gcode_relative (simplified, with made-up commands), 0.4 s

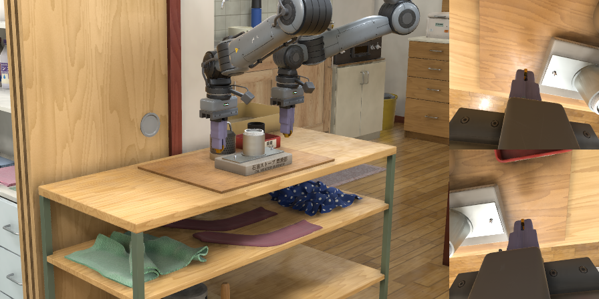R 156 -46 93, 0 0 -100, 1 -100 0, 3. L 166 225 94, 0 0 -100, 0 -100 0, 3. Base. Camera -1145 1604 547, 66 -71 -24, -73 -68 0

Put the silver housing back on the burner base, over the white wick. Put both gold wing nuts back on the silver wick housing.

T1 G91 G1 X1.6 Y51.0 Z4.8 A-0.1 B-0.2 C10.9 S0.3
T2 G91 G1 X-1.5 Y-50.0 Z3.9 A0.1 B-0.1 C10.9 S0.0
